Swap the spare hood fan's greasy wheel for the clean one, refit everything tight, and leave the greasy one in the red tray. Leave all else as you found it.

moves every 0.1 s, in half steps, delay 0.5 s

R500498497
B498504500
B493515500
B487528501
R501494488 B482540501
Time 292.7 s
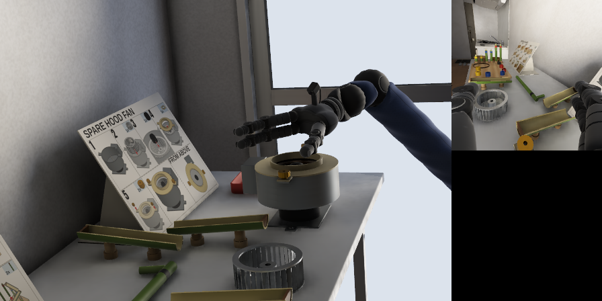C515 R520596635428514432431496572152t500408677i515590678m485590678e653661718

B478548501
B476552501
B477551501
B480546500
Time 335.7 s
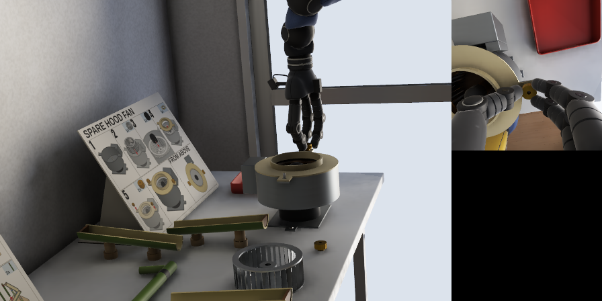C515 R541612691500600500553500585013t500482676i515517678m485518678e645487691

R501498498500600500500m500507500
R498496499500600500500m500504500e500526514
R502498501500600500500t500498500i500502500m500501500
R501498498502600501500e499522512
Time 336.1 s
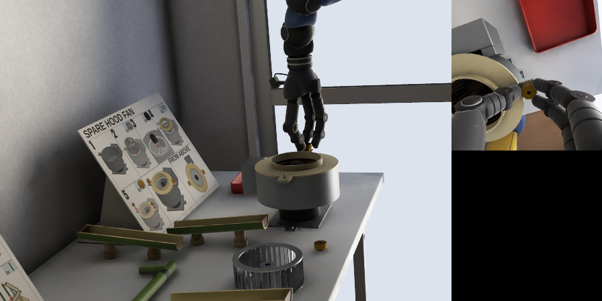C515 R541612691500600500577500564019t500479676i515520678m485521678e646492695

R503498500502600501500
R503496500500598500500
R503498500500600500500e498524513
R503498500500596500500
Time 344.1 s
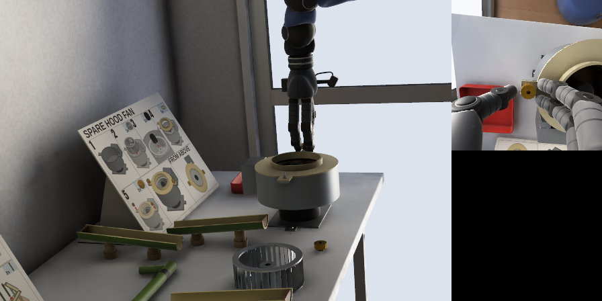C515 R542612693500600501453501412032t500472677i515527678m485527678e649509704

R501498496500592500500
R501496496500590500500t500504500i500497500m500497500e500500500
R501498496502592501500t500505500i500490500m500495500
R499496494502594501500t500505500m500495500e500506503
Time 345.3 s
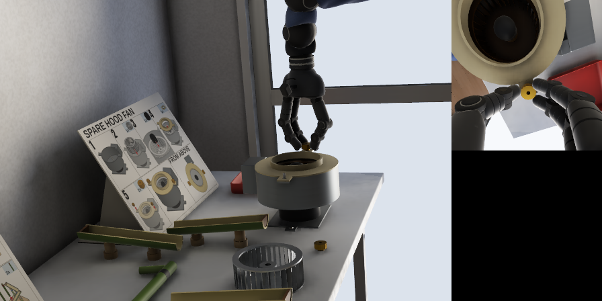C515 R542612691500600500428500570017t500480677i515518678m485520678e649514706

R501496498500428500500t500512495i500491497m500492497e502494497
R503496500500408500500t500513495i500490497m500491497
R502494501500406500500t500515494i500489496m500490497e501490496
R500494500500404500500t500516493i500488495m500488496
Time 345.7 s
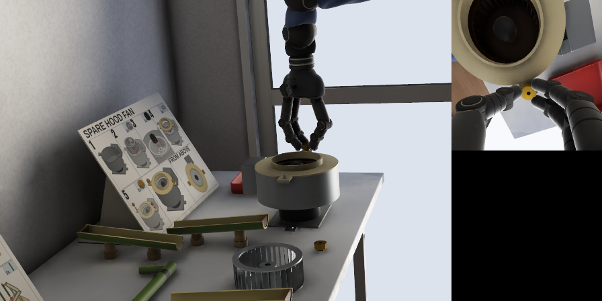C515 R542612691500600500427500569013t500481676i515516677m485518677e648514706

R500494500500404500500t500515494i500489496m500489497e498490496
R499496502500404500500t500514494i500490496m500490496
R497494500500404500500m500491497e495488494
R497494500500406500500t500513495i500491497m500492497
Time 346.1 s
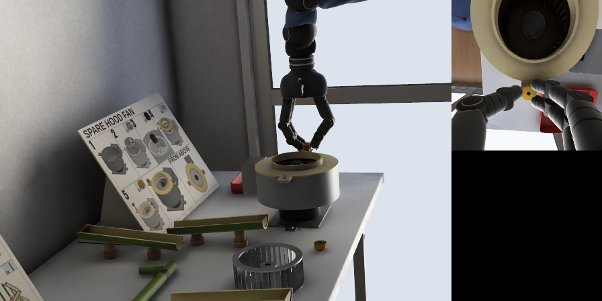C515 R542612692500600500401500515012t500482676i515515677m485518677e649512705

R498496499501404498500
R497496498501404498500t500512495e493486493
R497496498500404500500i500491497m500493497
R497494498500404500500i500492497e496486492
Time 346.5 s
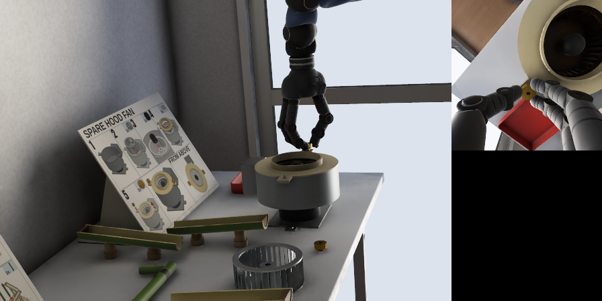C515 R542612692500600500415500447012t500481676i515515677m485517677e649509704

R497496498500406500500
R495496497500404500500e493486493
R495496497500402500500
R496496495500402500500e493484490
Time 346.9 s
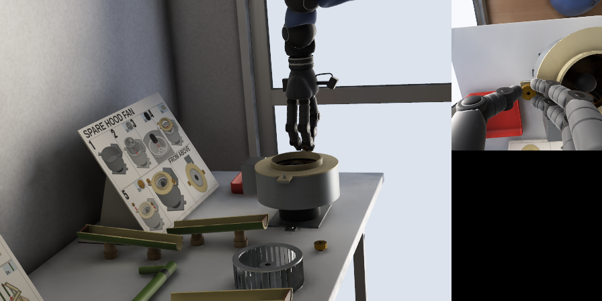C515 R542612692500600500472500404012t500481676i515515677m485517677e649506703

R496494495500400500500i500490496m500492497
R497494493500400500500
R497496493500402500500e494484491
R499496492500402500500
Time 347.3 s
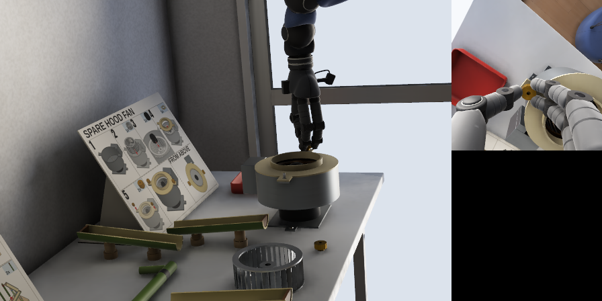C515 R542612693500600500541500409012t500482676i515515677m485518677e648502701

R499494492500400500500t500513495m500491497
R500496493500400500500e495482489
R500496493500400500500i500489496
R502494494500400500500
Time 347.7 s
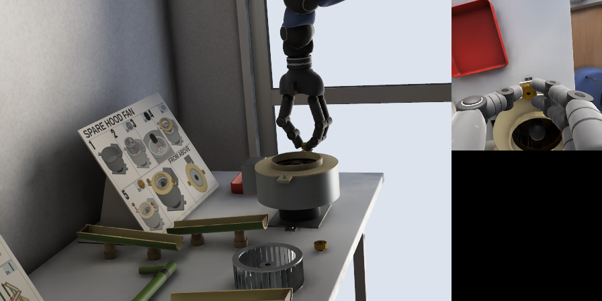C515 R541612692500600500592500461012t500482676i515515677m485518677e647498698

R502496494500400500500e496482488
R503496495500404500500
R503496495500438500500t500511495i500490496m500491497
R502496497498472499500t500509497i500492497m500493498e500512507
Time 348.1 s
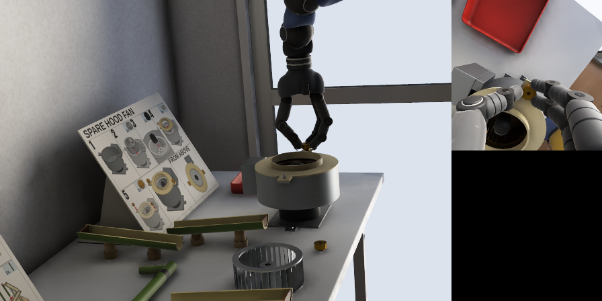C515 R541612692500600501594500533012t500482676i515516677m485518677e646493696

R502496497500490500500t500503499i500497499m500497499e500524514
R502496497500500500500t500499500i500501500m500501500e502530518
R501496496500536500500t500498500i500502500m500502500e501538523
R500496497500576500500t500497500i500503500m500503500
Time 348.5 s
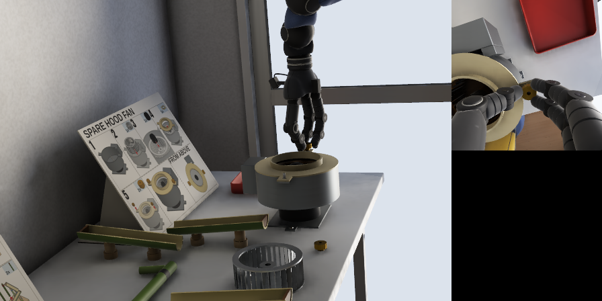C515 R541612691500600501556499583012t500482676i515516677m485518677e646489693

R500498500500596500500t500496500i500504500m500504500
R500496500502602501500t500493500i500509500m500507500e498526513
R500498497502600501500i500510500
R500496497500596500500i500506500m500503500e497516508
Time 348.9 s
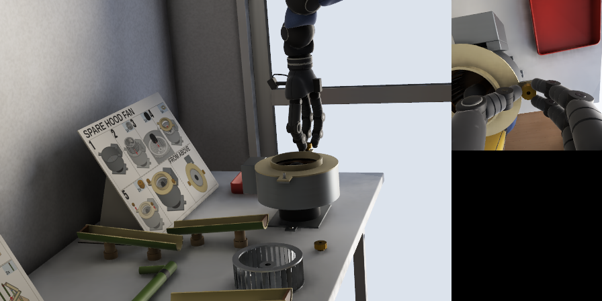C515 R541612691500600500561500580016t500480676i515517678m485520678e647495697

R500498500500590500500e496504502
R502496501502590501500
R503496500502594501500e499518509
R503498500500596500500
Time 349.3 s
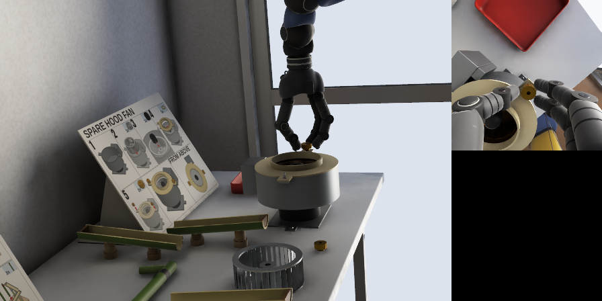C515 R541612691500600501598500519029t500474676i515525678m485526678e647500700

R501498498500596500500e499520509
R501496498502596501500
R504496498502596501500e503518510
R504498498500596500500
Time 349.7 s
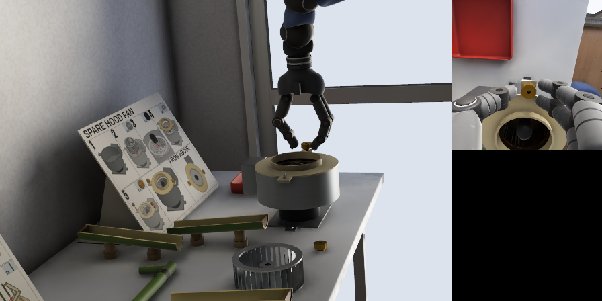C515 R541611692500600501588500452032t500473676i515527678m485526678e648502701

R504498498500596500500
R501498498500596500500e500516507
R502496497500596500500
R502496494502596501500
